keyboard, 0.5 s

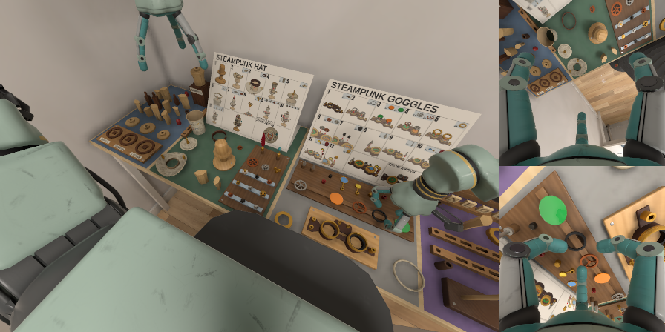R 412 524 206, -1 100 0, -100 -1 -4, 47, tips 0 -32 133, 28 16 133, -27 15 132. L -184 202 493, 0 100 0, 90 0 -45, 142, tips 0 82 147, 71 -41 147, -71 -41 147. Base. Head 26 53. Camera 1385, 0 80 59, 100 0 0

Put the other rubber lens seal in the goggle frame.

R> d5 f6 w3 x1
